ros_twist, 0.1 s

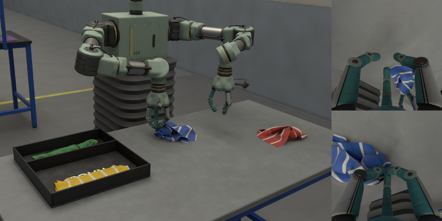R 414 -129 47, 0 0 -100, -86 -51 0, 6, tips 0 -12 146, 8 5 145, -9 7 146. L 521 125 108, 0 0 -100, 96 -28 0, 35, tips 0 26 147, 22 -13 147, -22 -13 147. Base. Camera 1636 -984 655, -76 56 -34, 58 81 4

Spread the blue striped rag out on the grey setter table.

right_twist: {linear: {x: -0.007, y: -0.011, z: -0.010}, angular: {x: 0.00, y: 0.00, z: 0.00}}
right_gripper: {position: 0.020}
right_thumb: {thumb_x: 0.000, thumb_y: -0.033, thumb_z: 0.001}
right_index: {index_x: 0.039, index_y: 0.016, index_z: 0.006}
right_middle: {middle_x: -0.032, middle_y: 0.011, middle_z: -0.005}
left_twist: {linear: {x: 0.006, y: -0.047, z: -0.007}, angular: {x: 0.00, y: 0.02, z: 0.14}}
left_gripper: {position: 0.035}
left_thumb: {thumb_x: 0.000, thumb_y: 0.000, thumb_z: 0.000}
left_index: {index_x: 0.000, index_y: 0.000, index_z: 0.000}
left_middle: {middle_x: 0.000, middle_y: 0.000, middle_z: 0.000}
cmd_vel: {linear: {x: 0.000, y: 0.000}, angular: {z: 0.00}}
